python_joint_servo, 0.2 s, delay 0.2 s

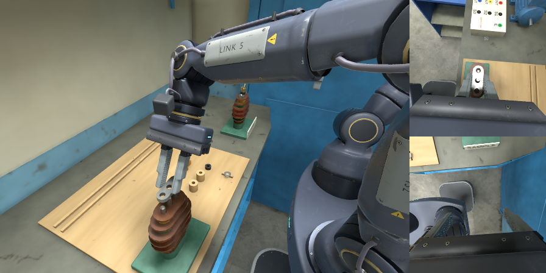R joints -3 -30 -3 113 -22 97 -2, 199 -321 288, 0 0 -100, 0 -100 0, 110. L joints -28 17 -13 97 -44 85 -63, 427 268 231, 0 50 -87, 100 -1 0, 23. Torso joints 500. Base. Camera 249 502 534, 34 -76 -56, -91 -42 2
right.servo_j([-0.057, -0.532, -0.045, 1.970, -0.376, 1.702, -0.031])
right.gripper.move(0.110)
left.servo_j([-0.489, 0.303, -0.218, 1.696, -0.772, 1.478, -1.102])
left.gripper.move(0.023)
torso.move(0.500)
base.move(0.000, 0.000, 0.000)

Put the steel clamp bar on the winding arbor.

left.servo_j([-0.484, 0.319, -0.219, 1.683, -0.770, 1.474, -1.104])
left.gripper.move(0.013)
